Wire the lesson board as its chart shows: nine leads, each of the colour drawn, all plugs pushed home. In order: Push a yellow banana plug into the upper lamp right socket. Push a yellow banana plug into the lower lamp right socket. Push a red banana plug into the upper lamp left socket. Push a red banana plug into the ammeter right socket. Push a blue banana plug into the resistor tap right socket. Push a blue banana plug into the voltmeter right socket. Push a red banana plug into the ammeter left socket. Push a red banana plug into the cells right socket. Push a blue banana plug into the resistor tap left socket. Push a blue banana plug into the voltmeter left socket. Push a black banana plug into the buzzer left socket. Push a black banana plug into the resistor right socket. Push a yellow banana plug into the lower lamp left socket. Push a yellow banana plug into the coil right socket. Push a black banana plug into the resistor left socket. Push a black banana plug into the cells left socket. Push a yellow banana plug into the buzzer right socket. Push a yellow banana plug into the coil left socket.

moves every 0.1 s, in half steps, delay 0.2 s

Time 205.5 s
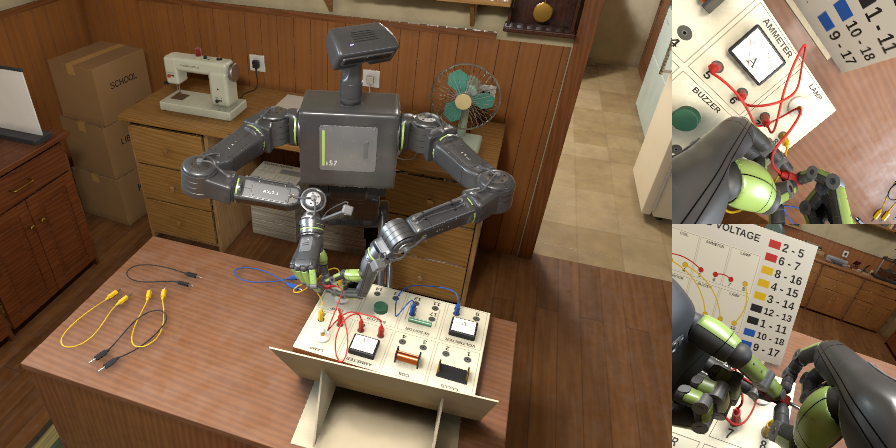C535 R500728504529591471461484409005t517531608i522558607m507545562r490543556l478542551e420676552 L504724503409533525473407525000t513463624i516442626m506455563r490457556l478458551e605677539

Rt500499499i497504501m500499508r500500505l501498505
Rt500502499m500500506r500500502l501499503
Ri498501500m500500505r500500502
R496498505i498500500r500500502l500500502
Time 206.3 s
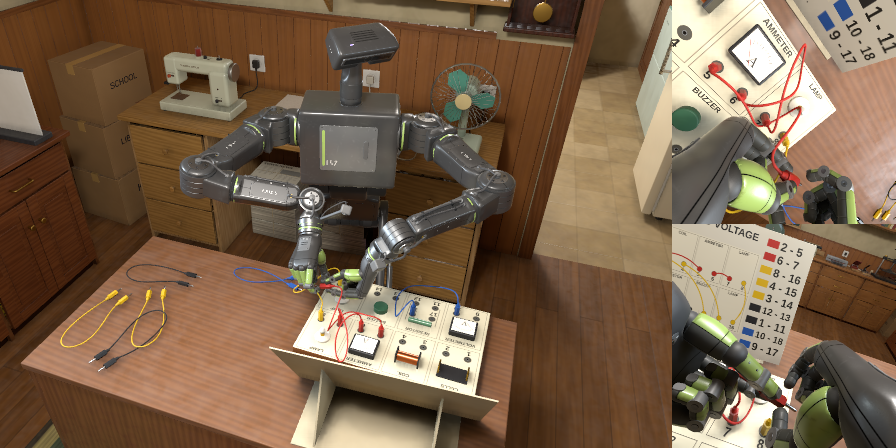C535 R496728505529591471461484409012t517527607i517566608m507543574r490541564l478539558e415676555 L504724503409533525473407525000t512463624i516442626m506455563r490457556l478458551e605677539

R479498528504446506500r500499501 L554488480492526483500
R491496525503436508500 L557488475487540475500
R496498524503432508500r500499501e462466547 L561492470483552469500
R496498524504432506500e473458536 L564492469479556467500
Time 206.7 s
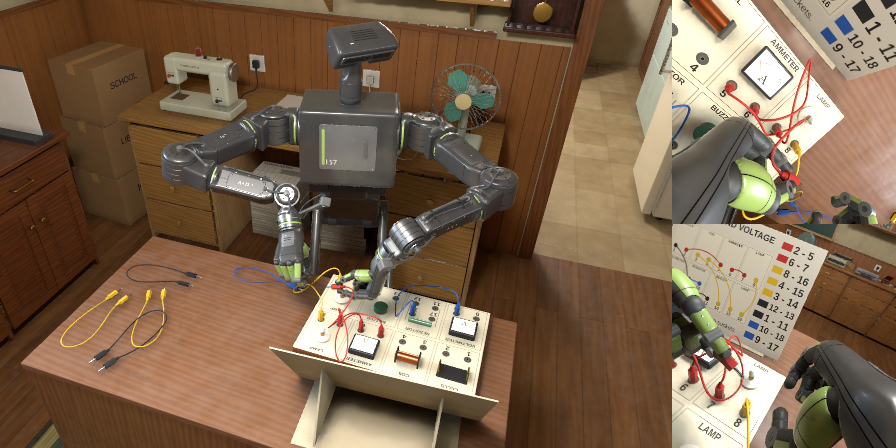C535 R490727511533593483493484401012t517528607i517566608m507543574r490541565l479539560e402672567 L514722500417543535469411534000t512463624i516442626m506455563r490457556l478458551e605674539

R496496524502434505500e488450523 L563490471475556467500
R500494526499436506500e506432507 L561490474473554471500
R500494520499448506500e517424496 L553492479476544479500
R499494513498460504500e515448496 L544494484480534485500
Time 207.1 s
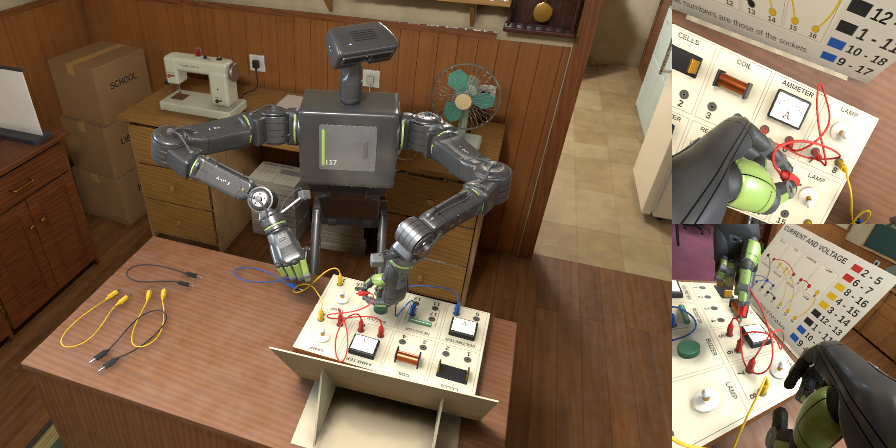C535 R488727517532595501543487411012t517528607i517566608m507543574r490540566l479539560e399660573 L529721493450567554468427561000t512463624i516442626m506455563r490457556l478458551e600667537

R499494513498466504500e505490498 L539494486481530488500
R500498515498464504500e491532500 L536494487479530489500
R499498522498452506500e484564502 L544496484472538488500
R498496525497440507500e492570494 L558496482466550487500
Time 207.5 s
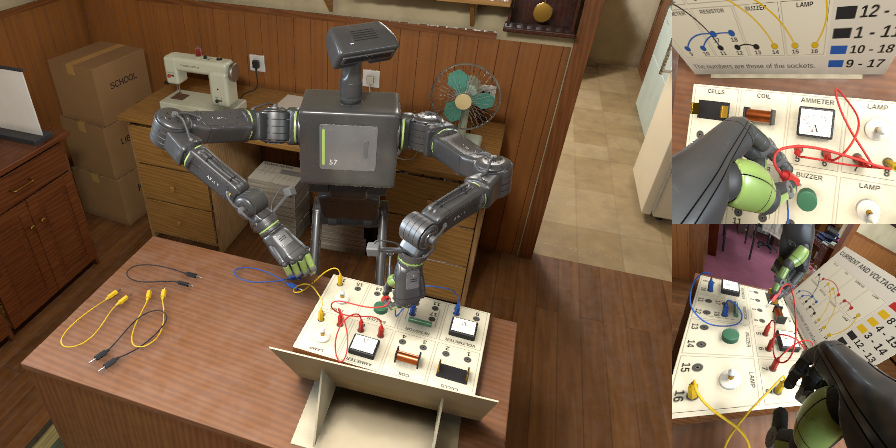C535 R488727520527596509568488428012t517528607i517566608m507543574r490540566l479539560e399657573 L539721489473580554479441578000t512463624i516442626m506455563r490457556l478458551e602665538

R498494530496434505500e504550486 L568500479463554490500
R501494529496432505500 L570500478461556494500
R502496529493432506500 L574500480460558498500
R501498529494432504500 L576500481460556502500
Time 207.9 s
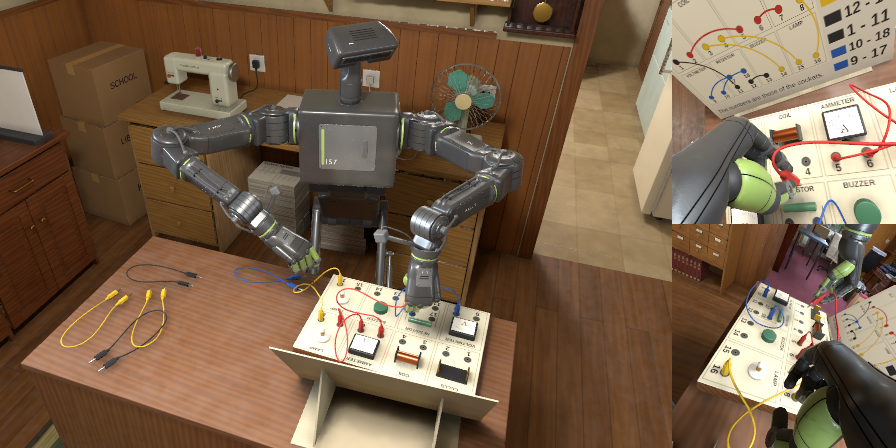C535 R487726526517597516593489465012t517528607i517566608m507543574r490540566l479539560e399667570 L553721484497593536508464593000t512463624i516442626m506455563r490457556l478458551e614664544

R498500530494432504500e530508465 L574506480461554505500
R498500530493432501500 L567516481465552506500
R498502530493432501500 L544540489476534505500
R496504529493432501500 L519566497488514503500e509528508
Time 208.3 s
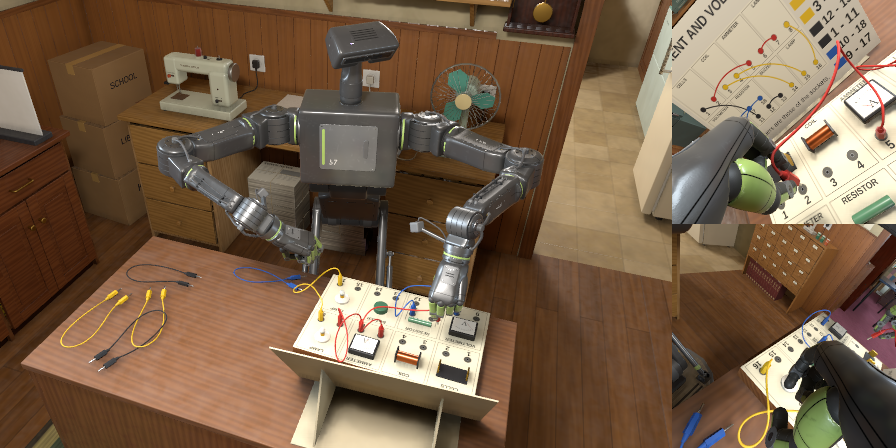C535 R486726532505598517598492517012t517528607i517566608m507543574r490540566l479539560e405670564 L570723478505600506548493588000t512463624i516442626m506455563r490457556l478458551e629671556

R494508530492432499500e532502470 L502566501
R495510531492434499500e532502472 L499548502
R495514531492434499500e534506471 L498526504
R495520533494432498500e533508475
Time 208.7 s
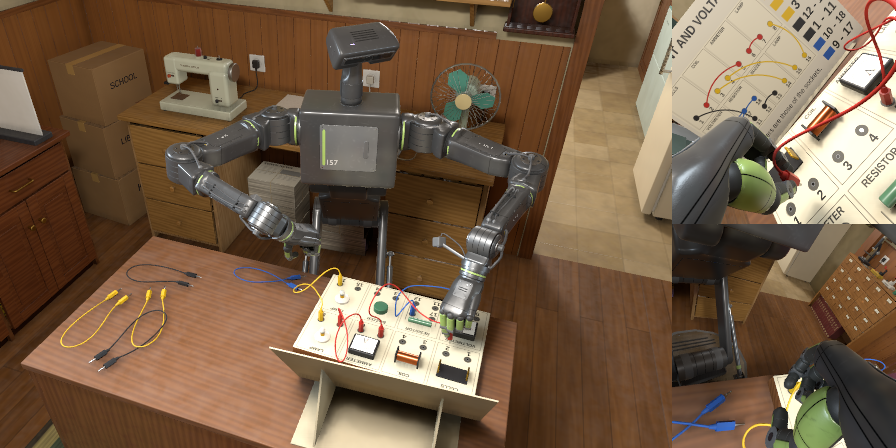C535 R485728538498599511577494564012t517528607i517566608m507543574r490540566l479539560e412671558 L574736476503600497557501582000t512463624i516442626m506455563r490457556l478458551e630675557

R495522533495432496500e531510479
R495526531493432495500e531510479
R494528530495434496500 L497496501
R494528530495436496500
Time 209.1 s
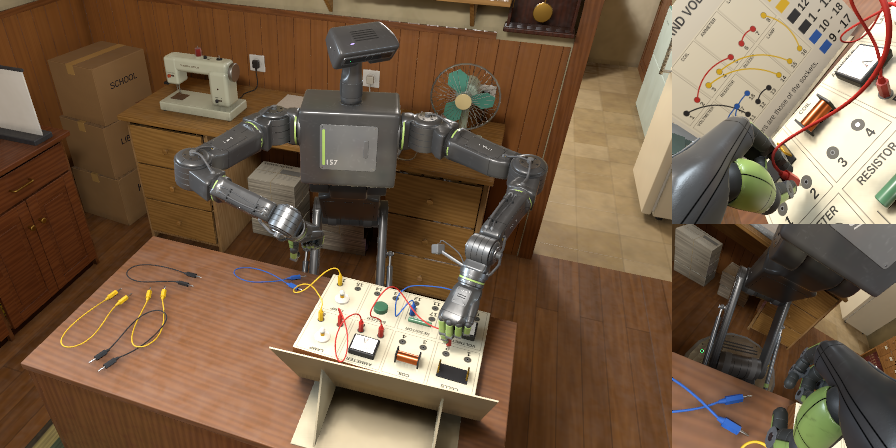C535 R484732544497600505534497594012t517528607i517566608m507543574r490540566l479539560e418673553 L574738476503600497557501582000t512463624i516442626m506455563r490457556l478458551e630676558

R494542524496446494500
R496560520497460497500e522530490
R497564512498478499500e518528493
R498556506e512526497
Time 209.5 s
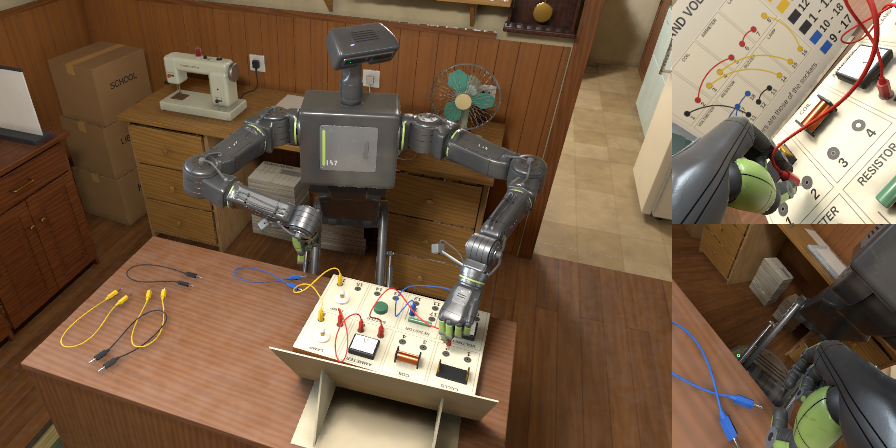C535 R484742549500600500491500600012t517528607i517566608m507543574r490540566l479539560e423678550 L574738476503600497557501582000t512463624i516442626m506455563r490457556l478458551e630676557

R497536503500498500500
hold
hold
hold
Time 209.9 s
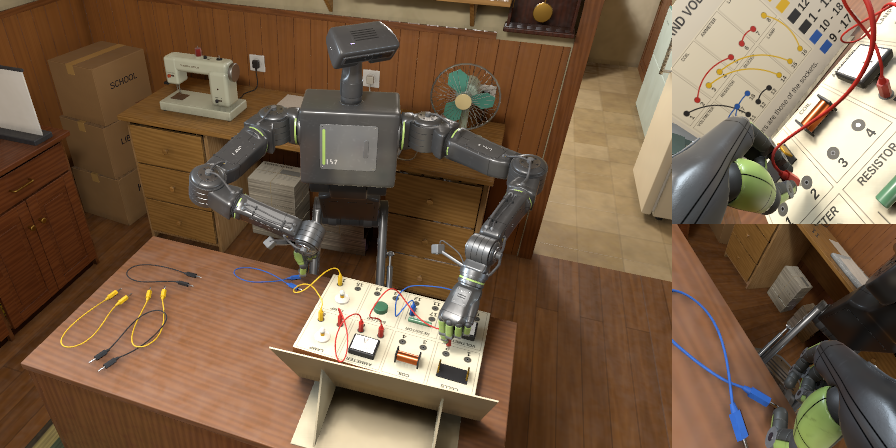C535 R483752550500600500483500599012t517528607i517566608m507543574r490540566l479539560e425682550 L574738476503600497557501582000t512463624i516442626m506455563r490457556l478458551e630676557

hold
L500502500508500512500
L501506498514500523500
L501506498510500517500
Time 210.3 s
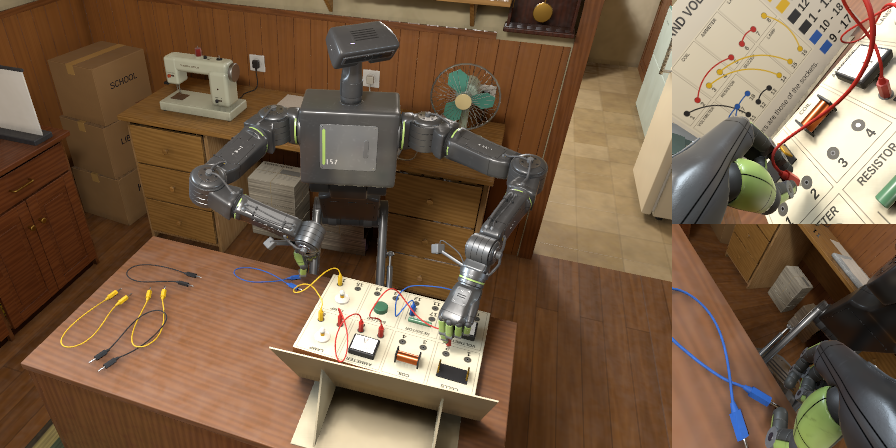C535 R483752550500600500483500599012t517528607i517566608m507543574r490540566l479539560e425682550 L574738476499600500557501582000t512463624i516442626m506455563r490457556l478458551e630676557

L500502500
L497502501
L498504499
L498504499
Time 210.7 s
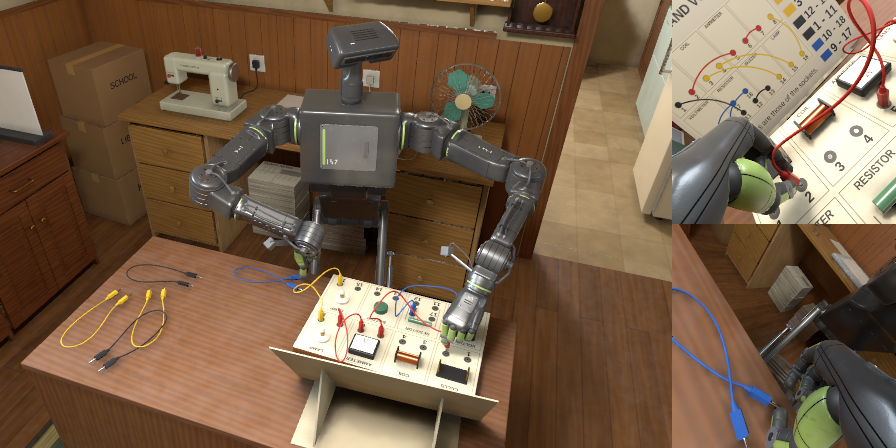C535 R483752550500600500484500599012t517528607i517566608m507543574r490540566l479539560e425682550 L574740475491600504557502582000t512463624i516442626m506455563r490457556l478458551e629678557

L498504499
L500504500
L499506502
hold
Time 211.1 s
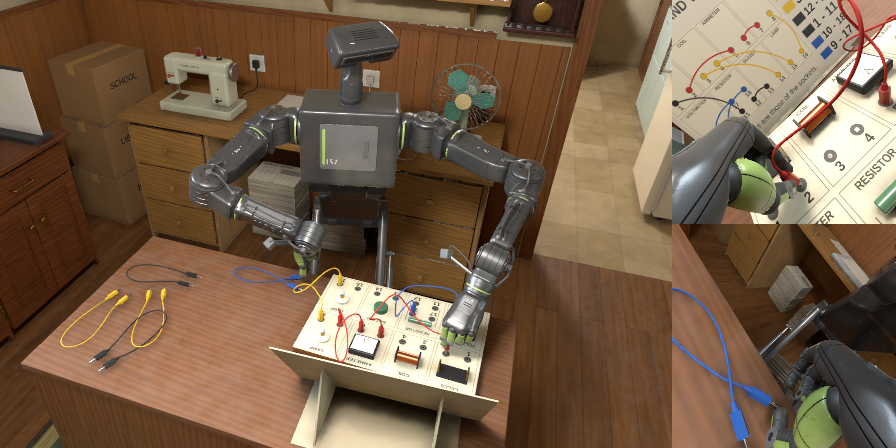C535 R483752550500600500484500599012t517528607i517566608m507543574r490540566l479539560e425682550 L574742475492600504557501582000t512463624i516442626m506455563r490457556l478458551e629679557

hold
hold
hold
L499506502i504524489
L499514502t506475490i504525489
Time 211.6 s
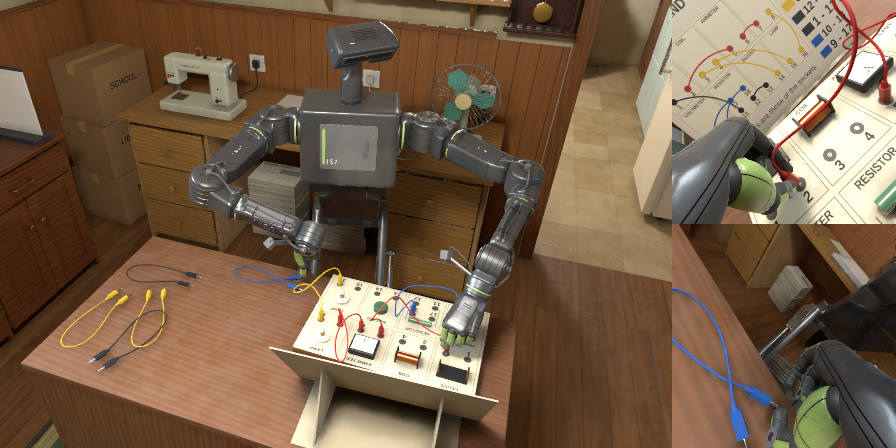C535 R483752550500600500484500599012t517528607i517566608m507543574r490540566l479539560e425682550 L574742475492600504557502582000t512463624i516442626m506455563r490457556l478458551e629680557

L498518504500500500500
L500520504
L500516504
L499520506
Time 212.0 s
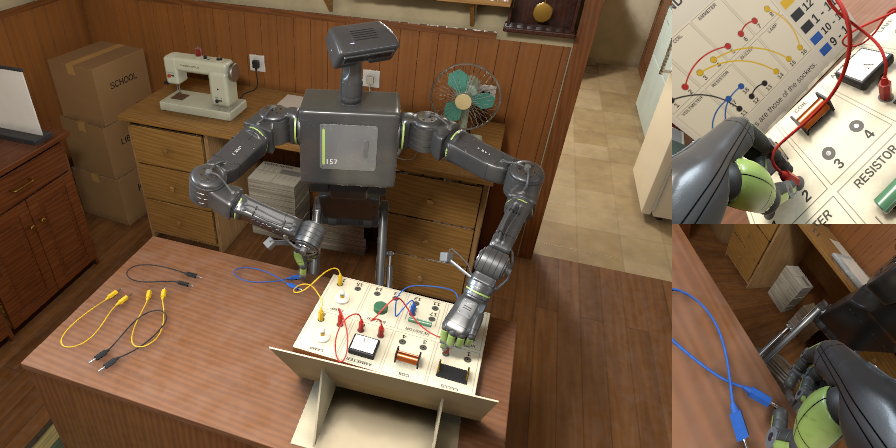C535 R483752550500600500484500599012t517528607i517566608m507543574r490540566l479539560e425682550 L574744475491600503557502582000t512463624i516442626m506455563r490457556l478458551e628681556

L499524506
L499528506
L500526504
hold
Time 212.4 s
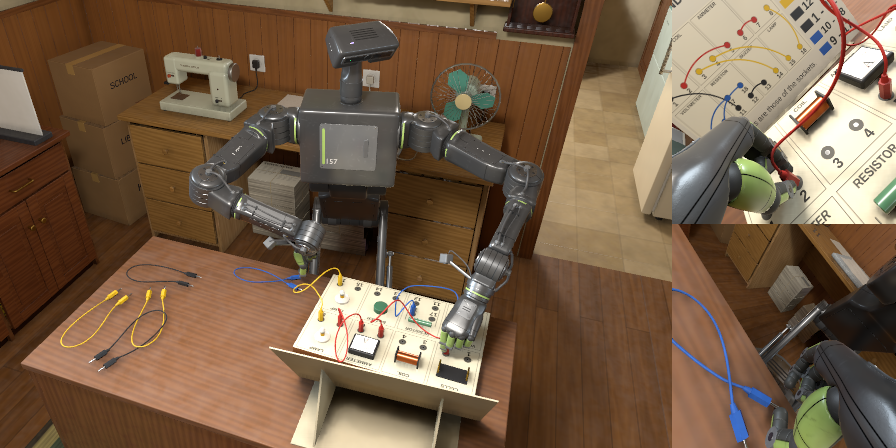C535 R483752550500600500484500599012t517528607i517566608m507543574r490540566l479539560e425682550 L574746475491600503557503582000t512463624i516442626m506455563r490457556l478458551e628682556

hold
hold
R525518507 L500510504
R546538514 L498500504t504481493i503518492
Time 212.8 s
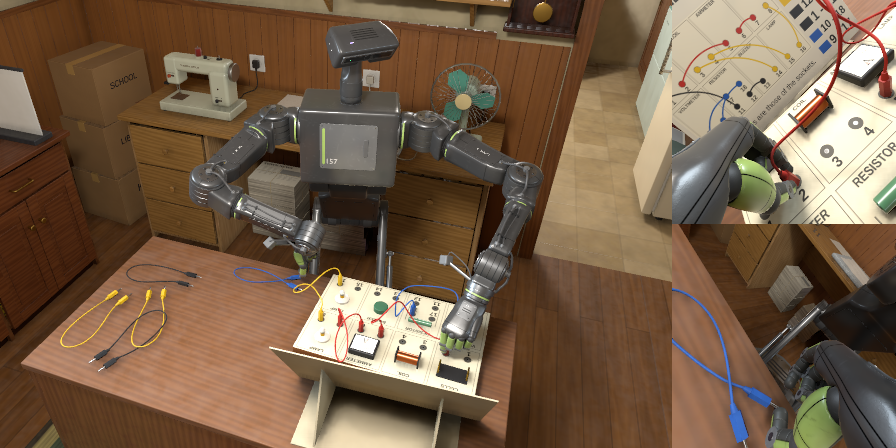C535 R483752550500600500484500599012t517528607i517566608m507543574r490540566l479539560e425682550 L574746475491600503557503582000t512463624i517443626m506455563r490457556l478458551e628682556

R538546512 L499498502t502493498i501507498
R516544509 L498496504t500501500i499499500
R485526504 Lt500503500i499497500
R464506497e474494510 Lt500505500i499496500
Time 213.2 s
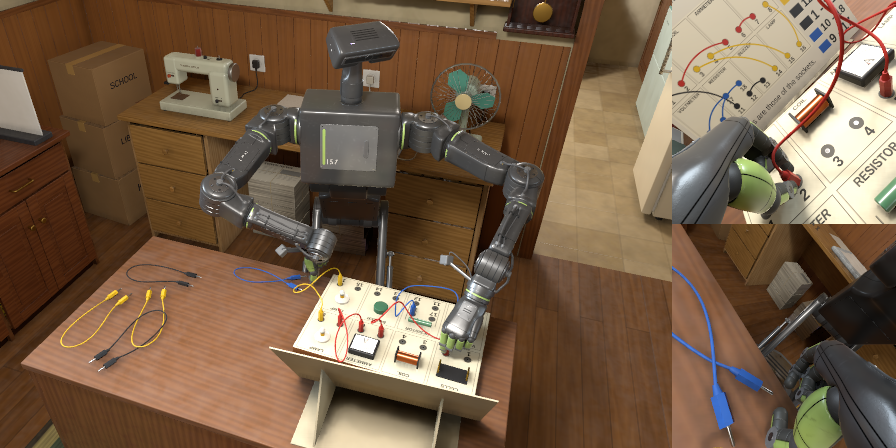C535 R491761552499600500484500599012t517528607i517566608m507543574r490540566l479539560e432689548 L574746475491600504557502582001t512464625i517441626m506455563r490457556l478458551e628681556

R456500496i500501500e468490512 Lt502508500i499493499m500502503r500502503l501502503
R459502495t500505500i500495501e470494513 L497492501t502505500i499495499m500502504r500503504l500501503
R473504497e483498508 L499474502t502503500m500502505r500502506l501502505
R489504500e495498502 L499452502t501501500m500500506r500501505l500501503
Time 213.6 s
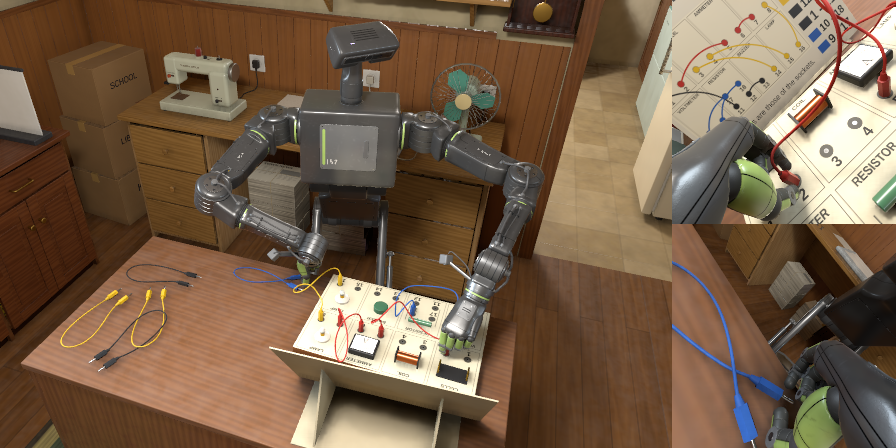C535 R483762551500600500484500599010t517529606i518564607m507543574r490540566l479539560e426688550 L574745475491600504557502582011t514471625i516435625m506457566r490459559l478459553e628681556

R496506500t501502500i501496501 L497434501r500500504l500500503
Rt501502500i501496500 L497428501m500499504r500500502l500500502
Ri500498500 L498436499r500500502e501472498
Rt501502499i500497499m500500499r500500499l500500499 L498452499m500500502r500500502l500500501
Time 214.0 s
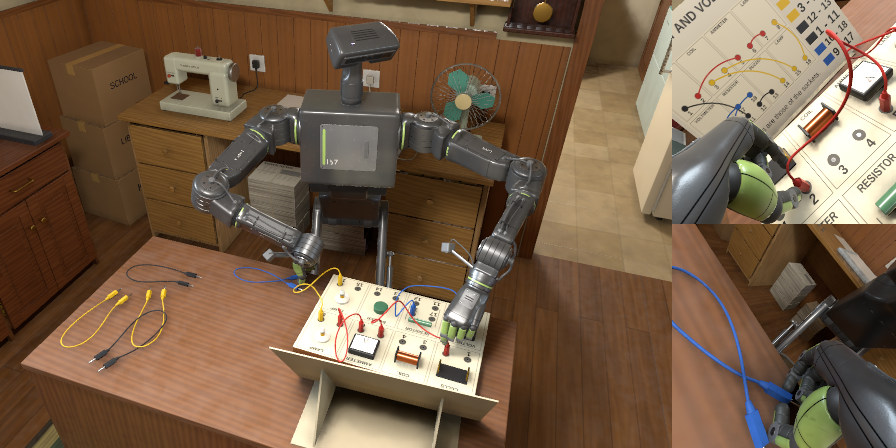C535 R482762551500600500484500599004t517533606i519559607m507543574r490540566l479539560e425687550 L574733475491600504557502582012t514472625i516434625m506457572r490460564l478460558e630677557

Rt501507496i501493496m500500497r500500497l500500497 L497474501m500500502l500500501
Rt502510495i502490495
Rm500500497r500500497l501500497
R497498501t501510496i501491497m500500497r500500497 Ll501501501
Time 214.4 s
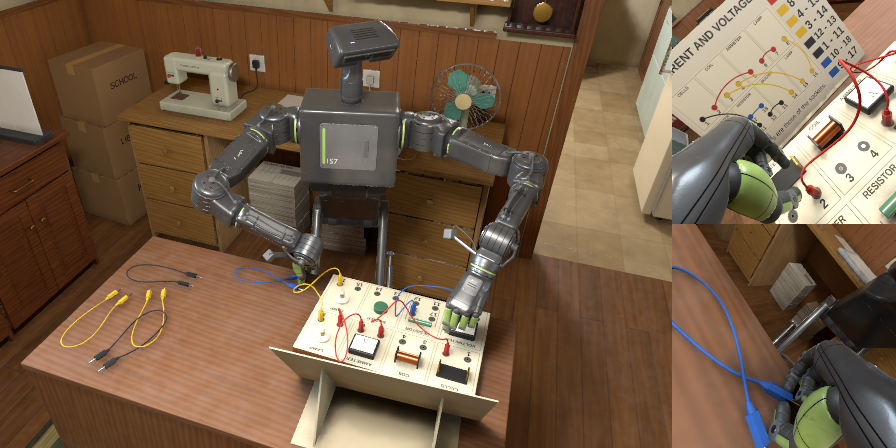C535 R482762551500600500484500599001t517534605i519557605m507543572r490540563l479539557e426687550 L574727475492600504557502582012t514472625i516434625m506457574r490460566l478460559e630674557

R497480501m500500497l501501498
R497458501t502511495i502490497m500500497r500500497l500501498
R499440502
R498438504t502513493i502490495m500500497r500501497l500500498
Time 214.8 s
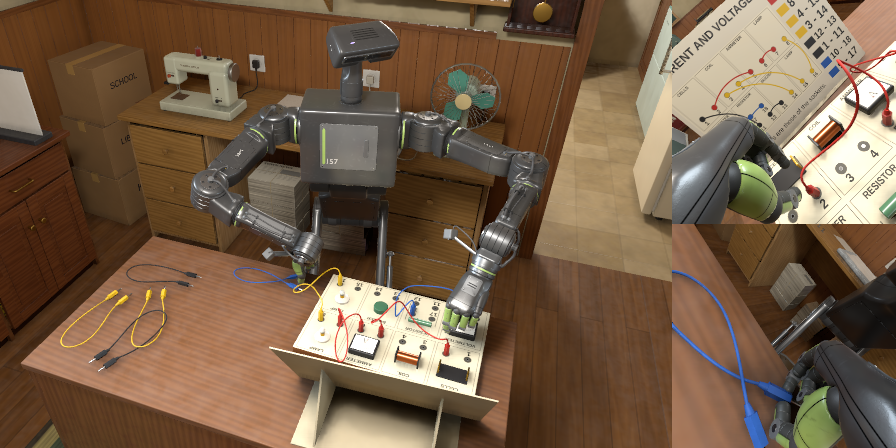C535 R482758551500600500484500599001t517534606i519556606m507543568r490540560l479540555e425685551 L574727475491600504557502582012t514472625i516434625m506457574r490460566l479461560e630674557

R498460504
R497486501m500500497r500501498l500501498
L497498501
hold
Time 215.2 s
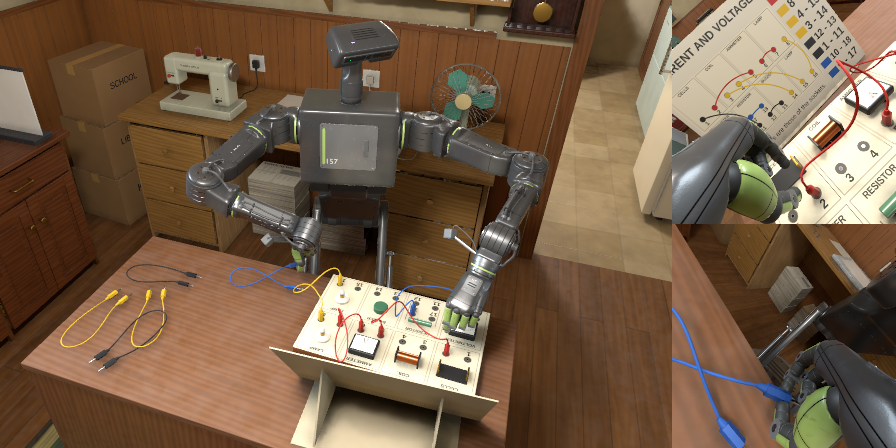C535 R482750551500600500484500599000t517534606i520556607m507544565r490541557l479540552e423681551 L574727475491600504557502582012t514472625i516434625m506457574r490460566l479461560e630674558

Ri501490495m500501499r500501499l500501499
hold
L497496503
Rm500501500r499501499
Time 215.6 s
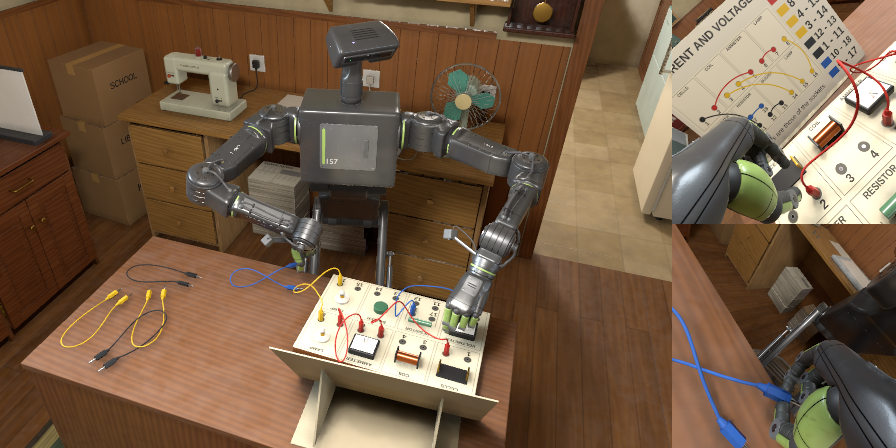C535 R482750551500600500484500599001t517534606i520556607m507544563r490542556l478542551e423681551 L574727475491600504557502582012t514472625i516434625m506457574r490460566l479461560e630674557

hold
hold
R508488497499516502500 L493494510508488497500
R517474492498534504500 L488490519515476491500
R523464486496548505500e496482500 L482486522522464485500
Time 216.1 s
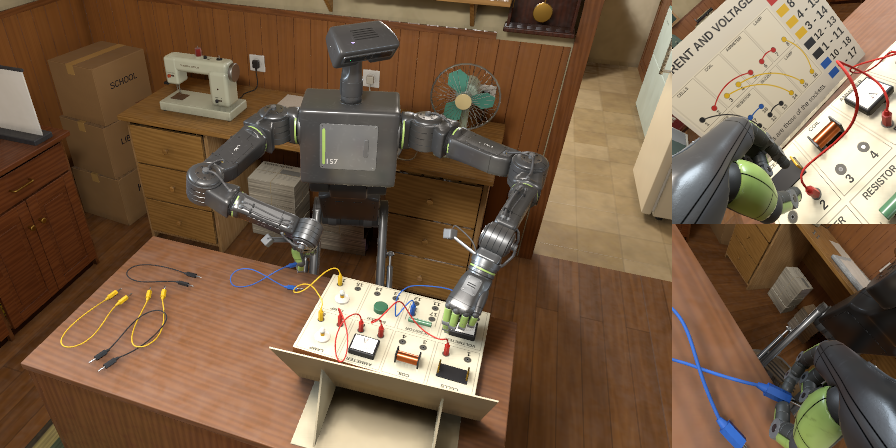C535 R482750551499600500485500599001t517534606i520556607m507545563r490543555l478542551e423681551 L574727475492600505556501583012t514472625i516434625m506457574r490460566l479461560e630673557

R529460484494558508500e493476501 L479484528530456482500
R533454484494564508500e496474500 L478484530533450484500
R534454482494566508500e492472503 L479484532537446485500e458466466
R534458482496566509500e494474504 L480484535540446489500e454470465
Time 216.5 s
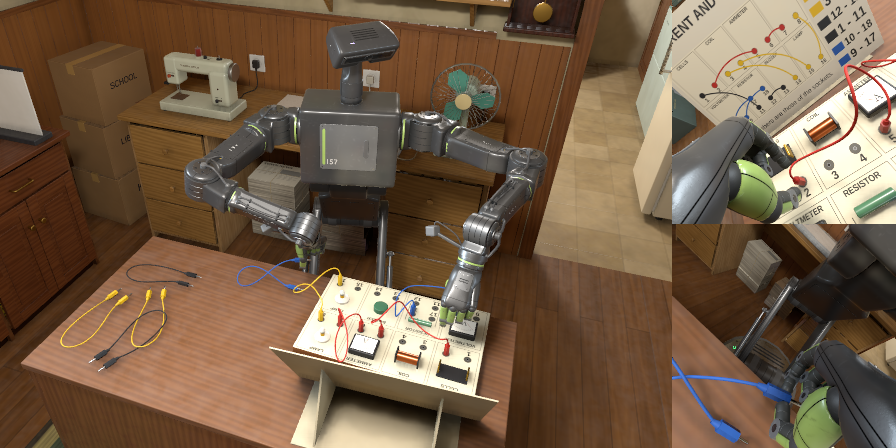C535 R488742548494600498524503597001t517534606i520556607m507545563r490543555l478542551e422676551 L570724481498598522529480593012t514472625i516434625m506457574r490460566l479461560e625667552

R534462482499566508500e495474502 L479480532540446493500
R535470480499566508500 L481486533540446498500
R533476479500568509500 L483486534540446502500
R534482482500568509500e502476501 L483488534539446506500
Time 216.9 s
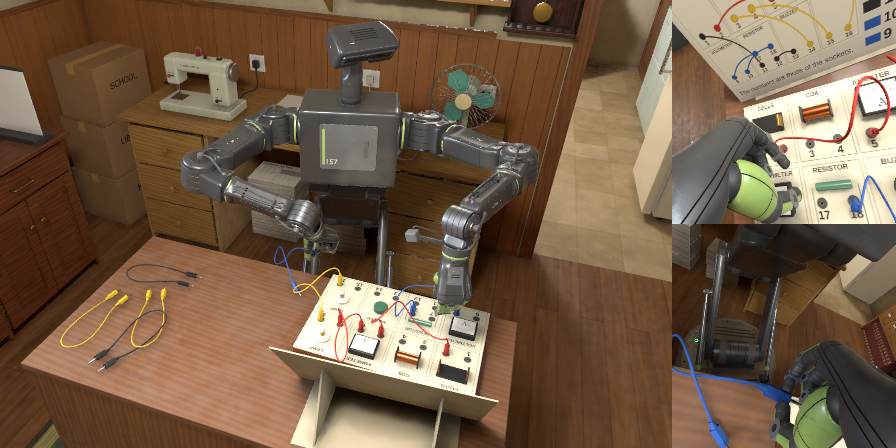C535 R496733543486599501568509573001t517534606i520556607m507545563r490543555l478542551e421670551 L566721489489587548488451587012t514472625i516434625m506457574r490460566l479461560e616662546

R534488482502566510500e507474499 L484486537539446510500e491510492
R534492482505566509500e511478496 L485486539537448514500e504506502
R534494478503568508500e511474496 L486484537535446520500
R531498479505566509500e516478494 L488490538533446523500
